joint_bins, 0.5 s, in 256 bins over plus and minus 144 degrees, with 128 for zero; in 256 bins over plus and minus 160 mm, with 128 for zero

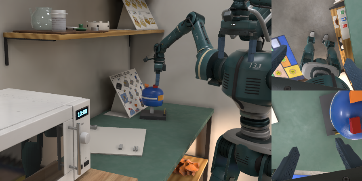R joints 23 143 -98 90 -20 52 -41, -14 -686 253, 3 -2 -100, -68 -73 0, 70. L joints 153 30 -111 97 -36 99 -119, 333 118 508, 0 0 -100, 0 -100 0, 110. Torso joints 493. Base. Camera 1262 796 619, -59 -78 -21, -80 60 2

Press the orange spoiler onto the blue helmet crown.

126 128 130 128 128 129 129 162 128 128 128 128 128 128 128 255 128 128 128 128
